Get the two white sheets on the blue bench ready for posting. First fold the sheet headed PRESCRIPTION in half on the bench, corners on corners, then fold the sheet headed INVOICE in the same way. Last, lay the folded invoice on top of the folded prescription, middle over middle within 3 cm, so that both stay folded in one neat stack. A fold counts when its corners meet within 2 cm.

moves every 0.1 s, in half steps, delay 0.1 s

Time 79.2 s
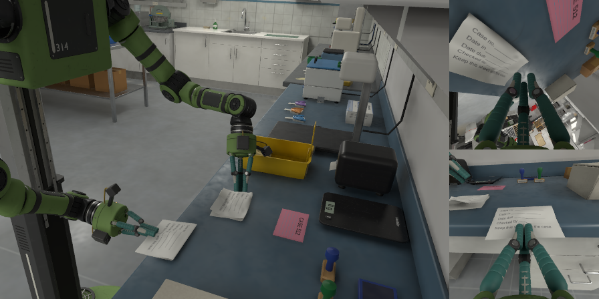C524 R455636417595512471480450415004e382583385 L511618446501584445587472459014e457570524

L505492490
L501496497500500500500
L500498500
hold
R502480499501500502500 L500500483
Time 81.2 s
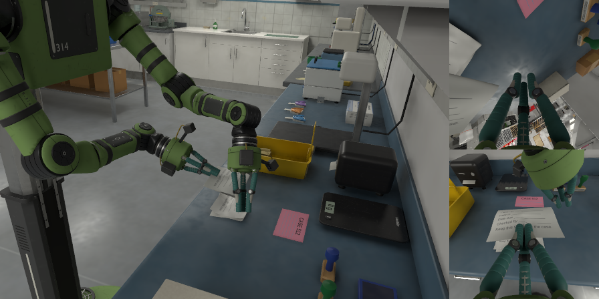C524 R494612454590536476495453412004e407580407 L511616420501584445587473459014e463567502

hold
hold
hold
R500500500
hold
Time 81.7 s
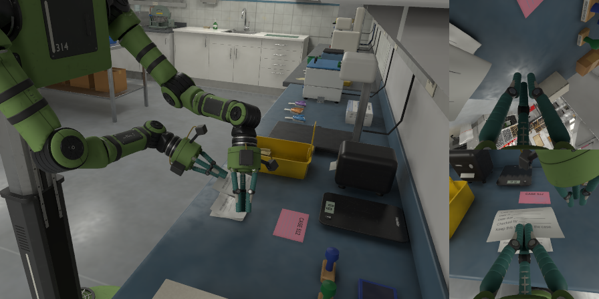C524 R498614456588541477498455411004e410578411 L511616420501584445587473459014e462567502

Re514494492
Re524488489
Re531484486
R499518498
R499538498 L501500502
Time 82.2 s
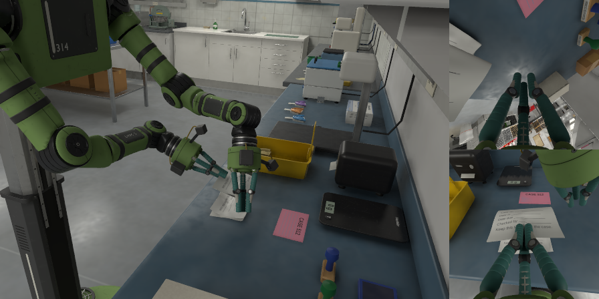C524 R498614456588541477498454411004e413577410 L511616420501584445587473459014e463567502

R500552500 L504504533
R498554501 L508512572
R497550503501500502500 L512520603
R497544503501498504500 L512526615
R497530503 L512536603
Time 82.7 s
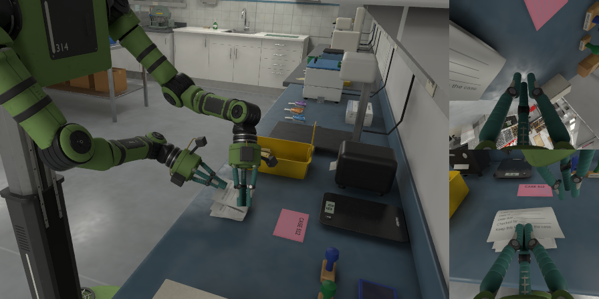C524 R498624456588541477498454411004e414577412 L512618430501584446587472459014e462569509

L506550583
R499506498501500502500 L501558553
R499502498500500500515 L499556530
R504496499501500502500 L499544513
R506490500501500502515 L500532504
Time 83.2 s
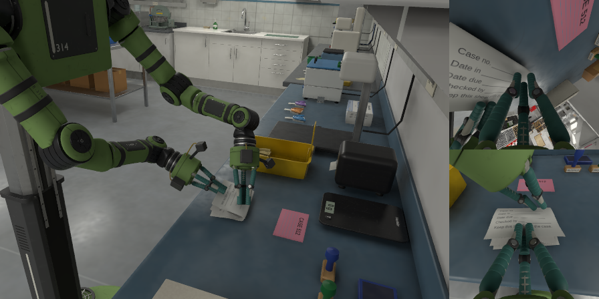C524 R497627456588542478499455411015e413577413 L513628444501584445587472459014e458570518

R506488500501500504500 L499520503
R500492500 L500514500
R471494507500500506500
R436496516502500510528
R414480522504500516500
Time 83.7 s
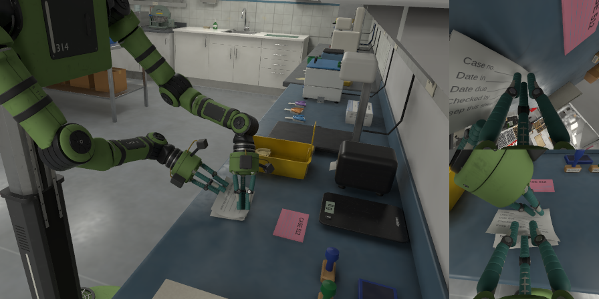C524 R496625456587545478501455411025e413577412 L513632444501584445587473459013e458571517

R416460522505502519540 L498498501
R436438516506502521529 L500476504
R453428512505500519500 L501448508500498500509
R472444506504500516500 L509422522e504492533
R484466504 L512410536500496500524
